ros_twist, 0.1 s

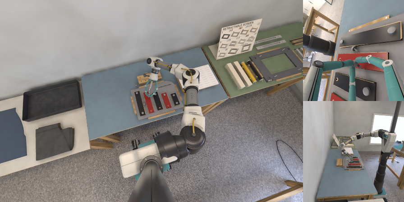R 479 -140 71, -62 45 -64, 54 -35 -77, 9, tips 0 -6 196, 14 5 198, -12 3 198. Base. Camera 32 -24 1140, 34 -11 -93, -30 -95 0

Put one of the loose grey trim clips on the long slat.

twist: {linear: {x: -0.191, y: 0.017, z: 0.003}, angular: {x: 0.34, y: 0.50, z: -0.32}}
gripper: {position: 0.000}
thumb: {thumb_x: 0.000, thumb_y: 0.000, thumb_z: 0.000}
index: {index_x: 0.000, index_y: 0.000, index_z: 0.000}
middle: {middle_x: 0.000, middle_y: 0.000, middle_z: 0.000}
cmd_vel: {linear: {x: 0.000, y: 0.000}, angular: {z: 0.00}}
